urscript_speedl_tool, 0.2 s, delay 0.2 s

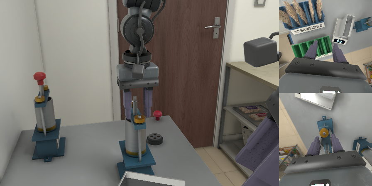R -7 284 624, 0 100 0, -98 0 -22, 40. L 141 212 280, -44 89 10, 22 0 98, 50. Camera 496, 0 35 94, 100 1 0

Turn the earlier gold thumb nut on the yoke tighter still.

speedl(in_tool([-0.140, -0.002, 0.009, 0.00, 0.00, 0.00]), a=5) # right
rq_move(148) # right
speedl(in_tool([0.000, 0.000, 0.000, 0.00, 0.00, 0.00]), a=5) # left
rq_move(118) # left
